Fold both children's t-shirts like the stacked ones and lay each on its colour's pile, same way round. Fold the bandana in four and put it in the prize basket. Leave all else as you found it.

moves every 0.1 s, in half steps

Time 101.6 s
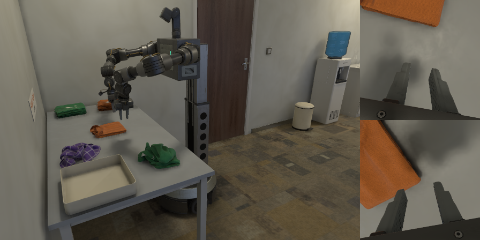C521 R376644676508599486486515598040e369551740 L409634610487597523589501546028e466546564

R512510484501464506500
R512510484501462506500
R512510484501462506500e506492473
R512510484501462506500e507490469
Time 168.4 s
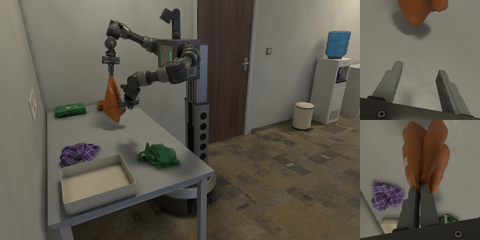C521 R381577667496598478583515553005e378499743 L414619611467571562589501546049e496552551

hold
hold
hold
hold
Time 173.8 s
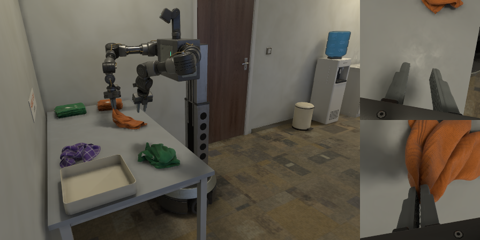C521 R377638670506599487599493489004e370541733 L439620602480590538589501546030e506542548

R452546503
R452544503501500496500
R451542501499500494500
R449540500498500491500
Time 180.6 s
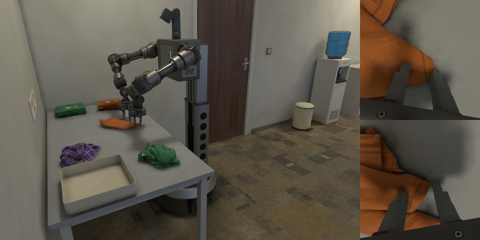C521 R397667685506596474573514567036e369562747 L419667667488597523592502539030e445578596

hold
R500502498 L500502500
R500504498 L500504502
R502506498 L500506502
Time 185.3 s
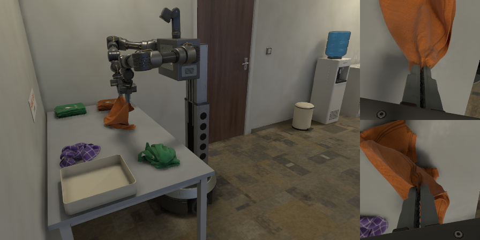C521 R389616684513596475589500545004e367526758 L409616646487596526589500546003e450541577

R485424493e511448517 L496424474
R487424493497500497500e513448515 L497424477502500500500e522446483
R493422494 L500424482502500500500e524436485
R503422497496500499500 L507424487504500501500e527426488
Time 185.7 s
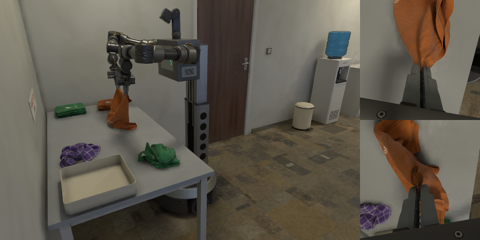C521 R386601683515595472589499545004e370516761 L408601641486595527589500546003e454530574

R509424498496500499500 L512424491e529432488
R509424496 L512422491504500501500e529442490
R509426496497500497500 L512424491503500503500
R507424495 L510424490503500503500
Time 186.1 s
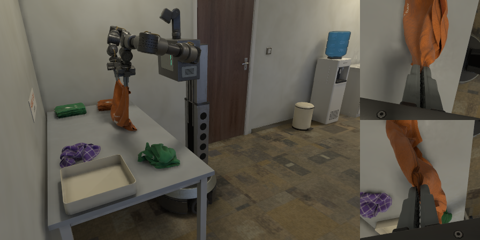C521 R388586682516594470589500545004e373508764 L411586639484594529589501546003e460518572

R507426497497500497500 L510426490504500501500
R507424497497500497500 L510424492504500501500
R507424497497500497500 L510424492504500501500e534450495
R509424498497500497500 L512424492504500501500e541438499
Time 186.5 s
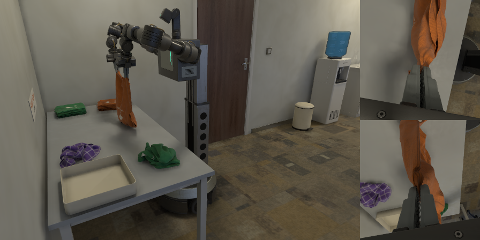C521 R389573682517593468589499545004e376501767 L413573638483594531589500546003e466510570

R519430506497498495500 L520428501506502499500e539446499
R529436515499498494500 L532436512507502497500e533462497
R536440521500498492500 L537442519507502495500e528472496
R536442523500498490500 L539442519509502496500
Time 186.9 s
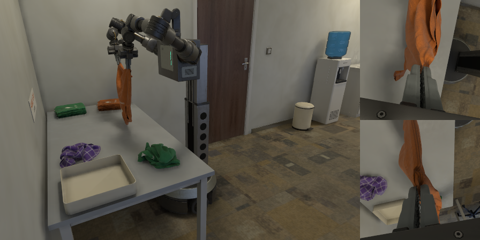C521 R393560683520592467589497546004e379495771 L417560638484592535589498545003e473501570

R536442523498498489500 L539440519510502494500
R534444520500498490500 L537444519508502494500
R524464514 L522464511
R509486506501500496500 L509486504502500498500
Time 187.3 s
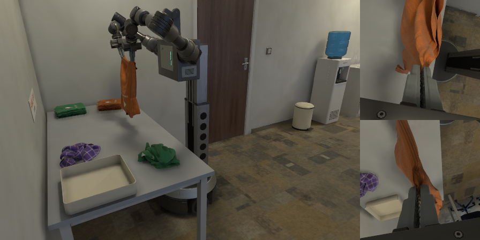C521 R400548687527591467588491547004e382492775 L424548642488591540590493544003e477497570

R500500500
hold
hold
hold
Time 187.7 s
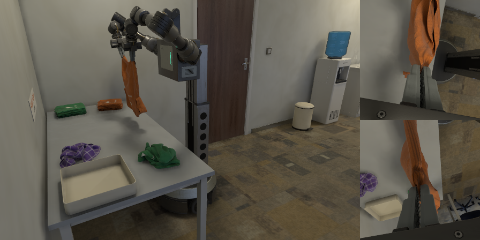C521 R400548688528590467588490547004e382492775 L425548642488591541589492544003e477497569

hold
R503498503 L502498502
Re505494505
R500500500
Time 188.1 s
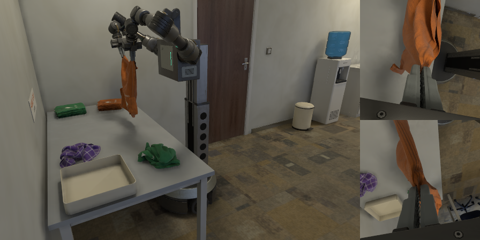C521 R401548688528590467588490547004e382492776 L425548642488591541589492544003e477497569

L502500500
hold
hold
hold
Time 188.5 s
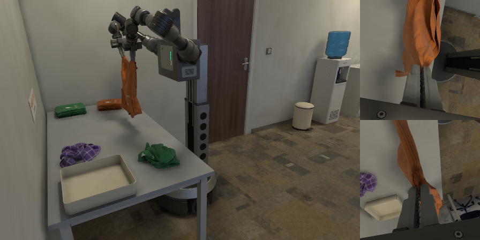C521 R401548688528590467588490547004e382491776 L425548642488591541589492544003e477497569

hold
hold
hold
hold
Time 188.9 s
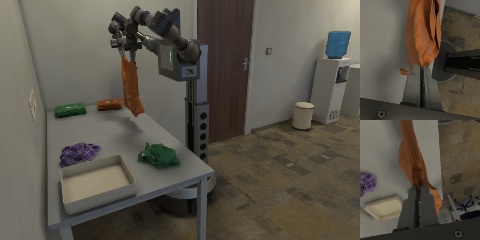C521 R401548688528590467588490547004e382491776 L425548642488591541589492544003e477497569

hold
hold
hold
hold
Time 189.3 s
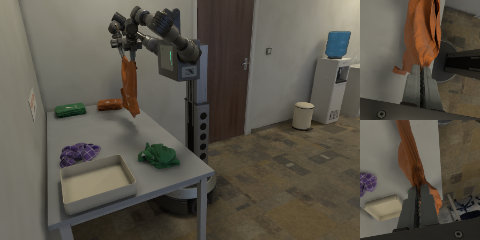C521 R401548688528590467588490547004e382491776 L425548642488591541589492544003e477497569

hold
hold
hold
hold
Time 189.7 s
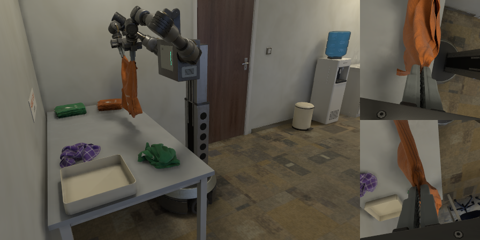C521 R401548688528590467588490547004e382491776 L425548642488591541589492544003e477497569

hold
hold
hold
hold
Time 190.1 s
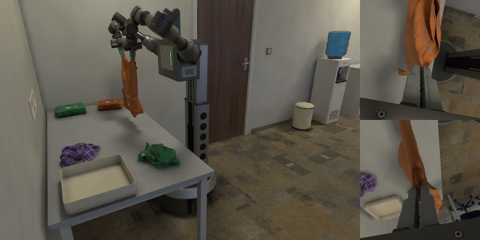C521 R401548688528590467588490547004e382491776 L425548642488591541589492544003e477497569

hold
hold
hold
hold
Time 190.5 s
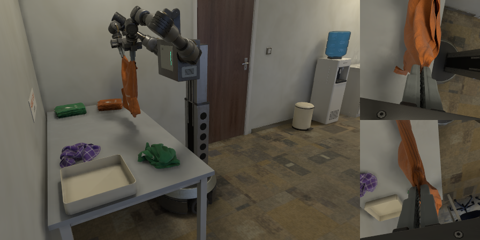C521 R401548688528590467588490547004e382491776 L425548642488591541589492544003e477497569

hold
hold
hold
hold
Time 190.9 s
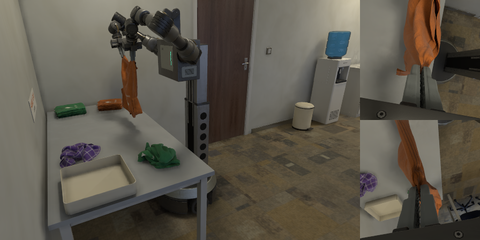C521 R401548688528590467588490547004e382491776 L425548642488591541589492544003e477497569

hold
hold
hold
hold
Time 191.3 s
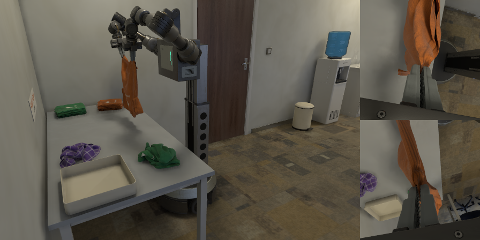C521 R401548688528590467588490547004e382491776 L425548642488591541589492544003e477497569

hold
hold
hold
hold
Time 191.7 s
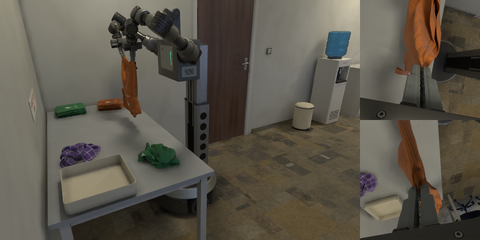C521 R401548688528590467588490547004e382491776 L425548642488591541589492544003e477497569

hold
hold
hold
hold
hold
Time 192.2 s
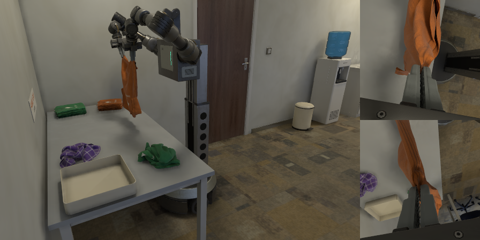C521 R401548688528590467588490547004e382491776 L425548642488591541589492544003e477497569

hold
hold
hold
hold
hold
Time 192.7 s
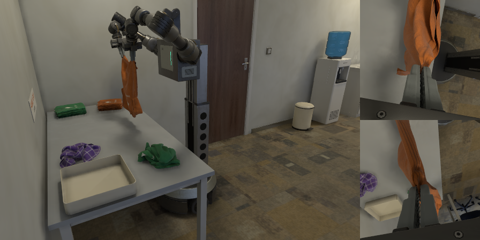C521 R401548688528590467588490547004e382491776 L425548642488591541589492544003e477497569

hold
hold
hold
hold
R515502514 L519502504500500498500
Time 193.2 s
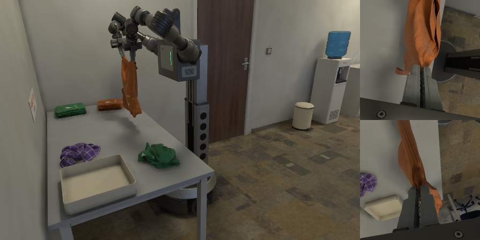C521 R401548688528590467588490547004e382491776 L425548642488591541589492544003e477497569

R528504529502500498500 L539504507501502496500
R537504537505498497500 L551506510501502496500
R539504538505498497500 L553504512499502496500
R537506535505498497500 L553506510499502494500
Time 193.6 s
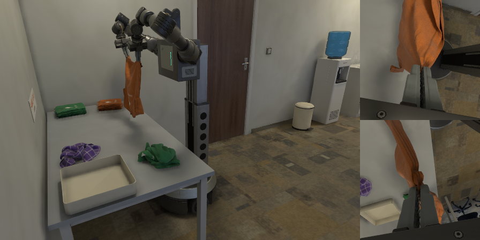C521 R408549695529591469587488547004e383492780 L435549644491591541590490543003e480498567

R537506535505498497500 L551506510499502494500
R535506537507498497500 L551506510501500494500
R537506537507498497500 L551506512501500494500e521500490
R539506538505498497500 L553506510501502494500e520500492
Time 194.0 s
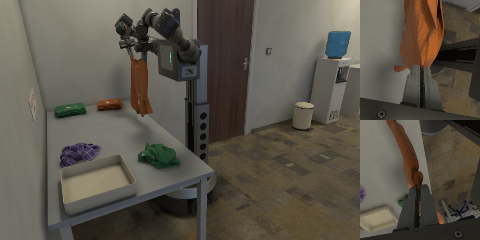C521 R415550702531591473586485548004e384493784 L445550646495591541589486543003e484498565

R535506535505498497500 L549506509499502494500e518498494
R522504521 L531502507
hold
R500500500500500498500
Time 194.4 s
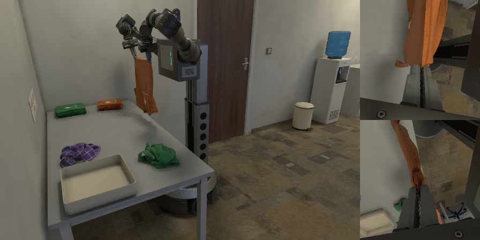C521 R419551705532591475586483548004e385494787 L450551647497591541589484542003e486498564

hold
hold
hold
L502500500
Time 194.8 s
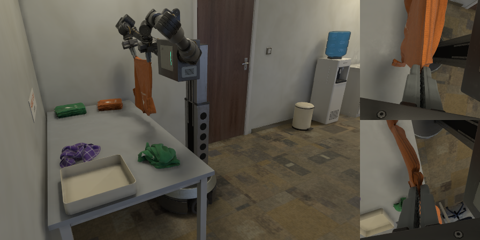C521 R419551705533591475586483548004e384494788 L450551647497591541589484542003e486498564

hold
hold
hold
hold
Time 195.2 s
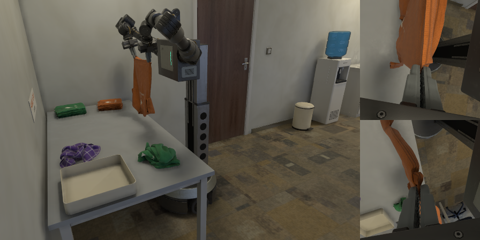C521 R419551705533591475586483548004e384494788 L450551647497591541589484542003e486498564

hold
hold
hold
hold
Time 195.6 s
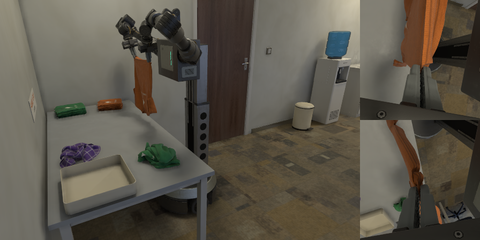C521 R419551705533591475586483548004e384494788 L450551647497591541589484542003e486498564

hold
hold
hold
hold
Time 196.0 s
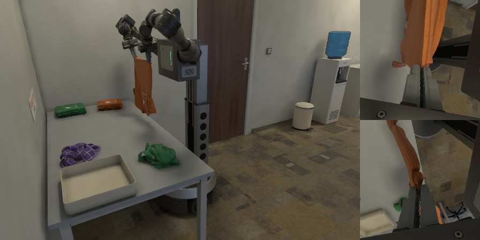C521 R419551705533591475586483548004e384494788 L450551647497591541589484542003e486498564

hold
hold
hold
hold
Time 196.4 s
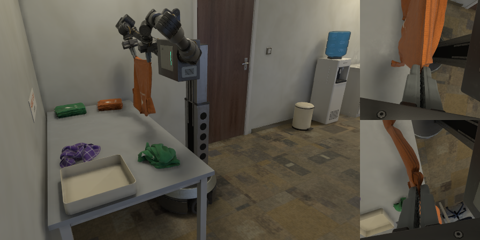C521 R419551705533591475586483548004e384494788 L450551647497591541589484542003e486498564

hold
hold
hold
hold
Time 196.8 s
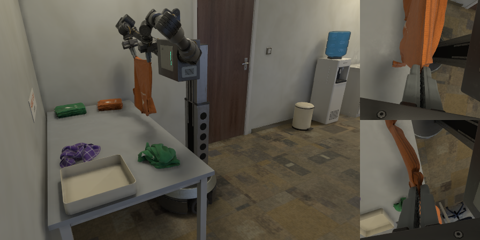C521 R419551705533591475586483548004e384494788 L450551647497591541589484542003e486498564

hold
hold
hold
R524514514509498490500e497504497 L524514514505502487500
R547528527517494479500e487514493 L547528527510506474500
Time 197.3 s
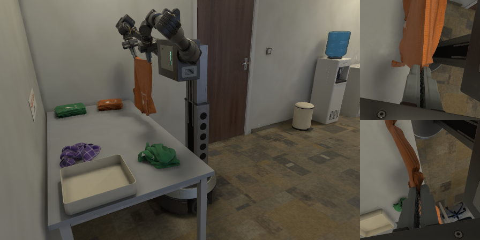C521 R420552706534591476585480548004e384494787 L451552648499591542589481542003e486499564

R560536534521492472500e480526489 L560536534514508466500
R554538531520494474500 L554538531512506468500
R529544517512496482500 L527542515506504481500
R500548500503498495500 L500548500501502494500
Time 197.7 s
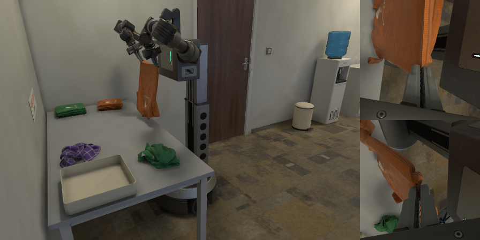C521 R430558711549587489579462548004e380500785 L461558653518586547585462536003e481507563

R480550489499500504500 L480550489499500504500
R475550486497502505500 L475552486497498505500
R467548482496502507500 L468548480496498507500
R458544478496502509500 L458544476494498509500
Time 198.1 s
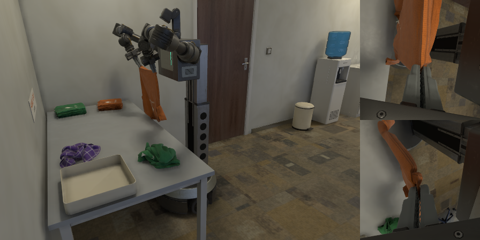C521 R425569709547587487580463548004e377505782 L456569650516587546586464537003e477512562

R452542475495502511500 L452542475493498511500
R452542475495502511500e490514481 L453542473494498509500
R452540475495502511500e491512484 L453542473494498509500
R453540473494502509500e492514482 L453542473494498509500
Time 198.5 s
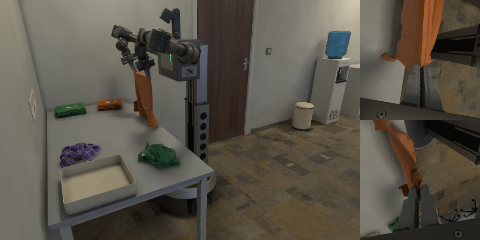C521 R416578704541590484583471548004e375508778 L447578645510589543587471539003e475516562

R453542473494502509500 L452542475495498511500
R452544475496502509500 L452542475496498509500
R452544475496502509500 L452544475494498509500
R452542475496502509500 L453544473494498509500e489516502
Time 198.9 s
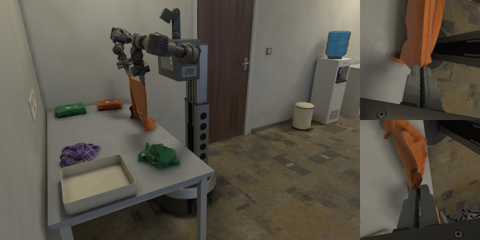C521 R408585700537591481584476548004e372512774 L439585641505591541588477540003e472521562

R452542475496502509500 L453544473494498509500
R452542475496502509500 L454542475496498509500
R452544475496502509500 L454542475496498509500
R454544475494502509500 L455544473496498509500
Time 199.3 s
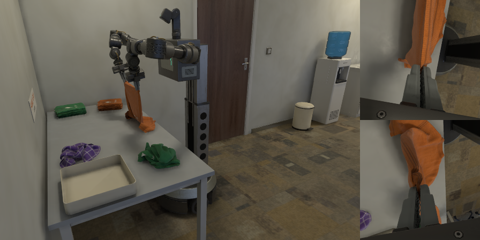C521 R398593695531593479586482548004e370517770 L430594636500592538589483542003e470526563

R452544475494502509500 L453544473494498509500
R452544475496502509500e492522480 L452544475494498509500
R452544475496502507500e495516476 L452544475496498507500
R455546473496502507500e493524476 L452546475496498507500
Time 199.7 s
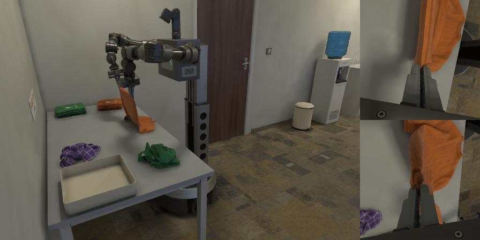C521 R387604689525593475587489547004e369522766 L419604631493593535589490544003e467531564

R455546473496502507500e492530480 L455548473496498507500
R453546473496502509500e495526478 L452546475496498509500
R452548475496502509500 L452548475496498509500
R452546475496502509500 L452546475494498509500
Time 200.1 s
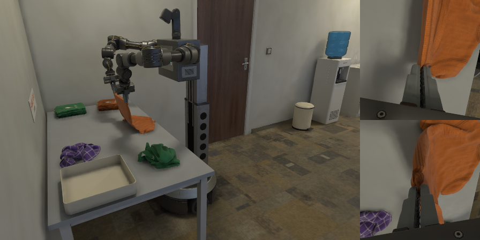C521 R378613684520594472588495547004e368527762 L410613626488594533589496545003e464537565

R452544475496502507500 L454546475494498507500
R452548475496502507500 L455548473496498507500
R452550475494502507500 L453550473496498507500e483526511
R452552475496502507500 L453550473496498507500e483524512
